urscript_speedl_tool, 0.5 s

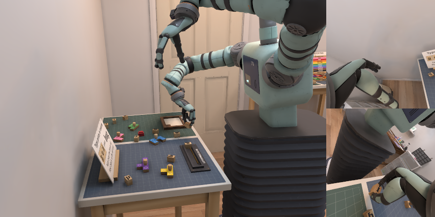R 101 426 1083, 0 100 0, 67 0 -74, 12, tips 13 22 104, 13 57 105, 5 37 56. L 18 90 669, 0 100 -1, 65 1 76, 81, tips 13 10 103, 18 -89 104, 3 -90 105. Base. Camera 497, -1 31 95, 100 4 0

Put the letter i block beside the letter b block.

speedl(in_tool([-0.072, 0.074, 0.001, 0.02, 0.02, 1.67]), a=5) # right
rq_move(255) # right
set_thumb([0.000, 0.000, 0.000]) # right
set_index([0.000, 0.000, 0.000]) # right
set_middle([0.000, 0.002, -0.003]) # right
speedl(in_tool([0.000, 0.000, 0.000, 0.00, 0.00, 0.00]), a=5) # left
rq_move(0) # left
set_thumb([0.000, 0.000, 0.000]) # left
set_index([0.000, 0.000, 0.000]) # left
set_middle([0.000, 0.000, 0.000]) # left
set_base([0.000, 0.000, 0.000])
